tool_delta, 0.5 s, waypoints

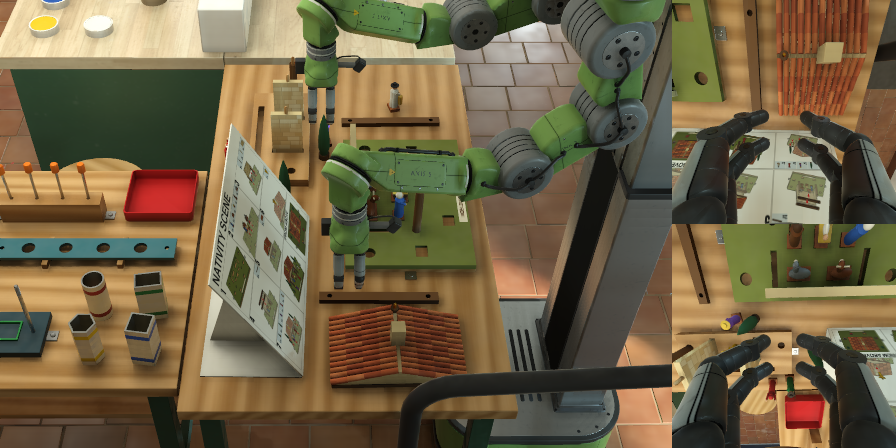R -24 1184 1497, 0 100 0, 1 0 -100, 28, tips 18 -22 147, 18 22 147, -18 22 146, -18 -22 146. L 30 1226 1079, 1 100 -1, 0 -1 -100, 34, tips 18 25 146, 18 -25 146, -18 -25 146, -18 25 146. Base. Camera 1383, 0 71 70, 100 -1 0

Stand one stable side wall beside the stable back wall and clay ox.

R422425513501500500501t500500500i500500500m500500500r500500500 L500500501500500500499t500500500i500500500m500500500r500500500 B500500500
